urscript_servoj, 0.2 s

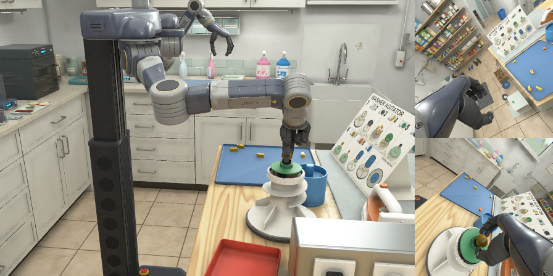R joints 58 79 -78 59 110 -88 -80, 525 -337 223, -1 -1 -100, 17 99 -1, 33, tips 16 24 124, 24 71 125, 6 71 125, -11 42 56, -22 41 51. L joints 104 73 -35 116 94 -110 5, 281 421 406, 0 0 -100, -100 0 0, 40, tips 15 -19 124, 21 -74 125, 4 -75 125, -12 -75 122, -27 -77 109. Torso joints 746. Base. Camera 406 -1359 635, -10 94 -34, 99 10 0
servoj([1.0076, 1.3753, -1.3629, 1.0367, 1.9249, -1.5343, -1.3885]) # right
rq_move(168) # right
set_thumb([0.016, 0.024, 0.124]) # right
set_index([0.024, 0.071, 0.125]) # right
set_middle([0.006, 0.071, 0.125]) # right
set_ring([-0.011, 0.042, 0.056]) # right
set_little([-0.022, 0.041, 0.051]) # right
servoj([1.8142, 1.2824, -0.6022, 2.0320, 1.6440, -1.9123, 0.0919]) # left
rq_move(149) # left
set_thumb([0.015, -0.019, 0.124]) # left
set_index([0.021, -0.074, 0.125]) # left
set_middle([0.004, -0.075, 0.125]) # left
set_ring([-0.012, -0.075, 0.122]) # left
set_little([-0.027, -0.077, 0.109]) # left
set_torso([0.746])
set_base([0.000, 0.000, 0.0000])

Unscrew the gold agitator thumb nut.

servoj([1.1823, 1.3530, -1.4132, 1.3251, 1.8006, -1.2328, -0.8797]) # right
rq_move(163) # right
set_thumb([0.015, 0.022, 0.124]) # right
set_middle([0.006, 0.072, 0.125]) # right
set_ring([-0.010, 0.040, 0.060]) # right
set_little([-0.021, 0.040, 0.055]) # right
servoj([1.8121, 1.2840, -0.6032, 2.0294, 1.6426, -1.9115, 0.0919]) # left
rq_move(148) # left
set_index([0.021, -0.073, 0.125]) # left
set_little([-0.027, -0.078, 0.109]) # left
set_base([0.000, 0.000, 0.0001])
